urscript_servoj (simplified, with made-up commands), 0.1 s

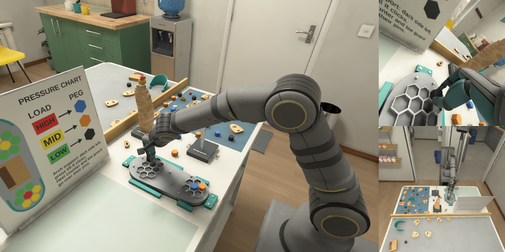R joints -8 29 -6 98 -39 26 64, 582 -22 49, 0 0 -100, 87 -49 0, 8, tips 12 25 104, 13 54 105, 6 37 53. Torso joints 515. Base. Camera 211 438 596, 36 -73 -58, -87 -49 7
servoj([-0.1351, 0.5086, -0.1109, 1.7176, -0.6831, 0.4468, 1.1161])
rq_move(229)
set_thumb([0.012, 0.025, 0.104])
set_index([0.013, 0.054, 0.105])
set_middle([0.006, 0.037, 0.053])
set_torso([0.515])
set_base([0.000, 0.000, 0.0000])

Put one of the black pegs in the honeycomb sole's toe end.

servoj([-0.1393, 0.5195, -0.1172, 1.7171, -0.6887, 0.4365, 1.1261])
rq_move(255)
set_thumb([0.013, 0.035, 0.101])
set_index([0.014, 0.044, 0.102])
set_base([0.000, 0.000, 0.0001])
